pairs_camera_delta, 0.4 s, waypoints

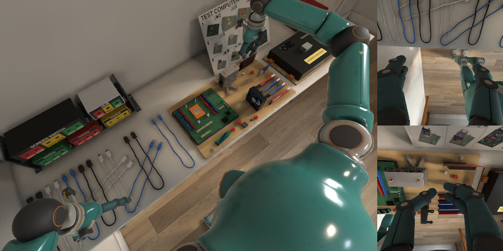R 264 -323 826, 9 40 91, 75 -63 21, 13, tips 0 -16 146, 12 14 147, -12 14 147. L -244 265 529, 5 43 90, 81 -54 21, 126, tips 0 75 145, 12 -74 147, -12 -74 147. Base. Camera 795, -5 -43 -90

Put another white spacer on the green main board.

R: position x=+20 y=+3 z=+60 rotation rx=+1.4 ry=+8.7 rz=+17.7 thumb thumb_x=+0 thumb_y=+0 thumb_z=+0 index index_x=+0 index_y=+0 index_z=+0 middle middle_x=+0 middle_y=+0 middle_z=+0 | L: position x=+0 y=+0 z=+0 | base forward=+0 left=+0 turn_left=+0.0
